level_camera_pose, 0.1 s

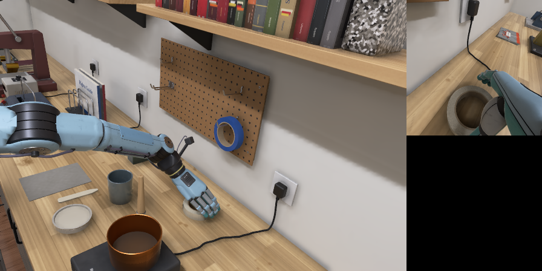R 53 673 832, 27 92 29, 74 0 -68, 96, tips 15 -26 115, 21 118 117, 4 119 118, -12 119 114, -28 115 94. Camera 712, 4 46 89, 100 -9 0
R513668458527592529574500432096t500500500i500500500m500500500r500500500l500500500

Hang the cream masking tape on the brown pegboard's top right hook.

R513670458t500501500i500498500m500499501r500501500l500501499
